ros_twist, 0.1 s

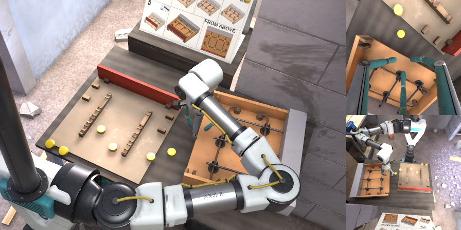R 499 -278 122, 2 -3 -100, 100 8 1, 46, tips 0 -29 200, 25 15 199, -25 15 199. Base. Camera -236 -400 1243, 55 16 -82, 37 -93 6

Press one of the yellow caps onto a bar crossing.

twist: {linear: {x: -0.124, y: 0.147, z: -0.090}, angular: {x: 0.02, y: 0.03, z: -0.05}}
gripper: {position: 0.046}
thumb: {thumb_x: 0.000, thumb_y: 0.000, thumb_z: 0.000}
index: {index_x: 0.000, index_y: 0.000, index_z: 0.000}
middle: {middle_x: 0.000, middle_y: 0.000, middle_z: 0.000}
cmd_vel: {linear: {x: 0.000, y: 0.000}, angular: {z: 0.00}}
